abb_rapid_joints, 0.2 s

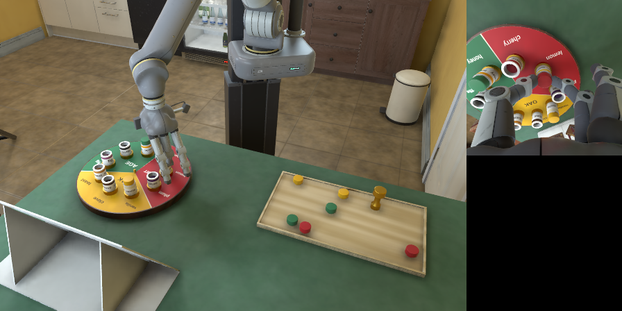R joints 32 37 -19 105 10 46 -98, 439 -389 87, 5 2 -100, 93 36 5, 21, tips 0 -23 174, 30 95 176, 0 21 177, -30 98 176. Torso joints 819. Base. Camera 1351 -338 769, -78 14 -60, 18 98 -1
MoveAbsJ [32.4,37.4,-18.6,105.4,10.3,45.9,-97.7], vmax, fine, tool0;
g_MoveTo 20.7;
Set_thumb [0.0,-22.7,173.8];
Set_index [30.3,95.2,176.3];
Set_middle [0.0,21.4,176.6];
Set_ring [-30.3,97.6,175.6];
Set_torso [819.3];
Set_base [0.0,0.0,0.0];

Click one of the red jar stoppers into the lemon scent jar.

MoveAbsJ [32.0,37.6,-18.8,105.2,10.1,46.0,-97.4], vmax, fine, tool0;
g_MoveTo 6.7;
Set_thumb [0.0,-12.2,169.9];
Set_index [30.3,95.4,176.3];
Set_middle [0.0,4.9,169.6];
Set_ring [-30.3,97.3,175.7];
Set_base [-0.2,0.0,0.0];
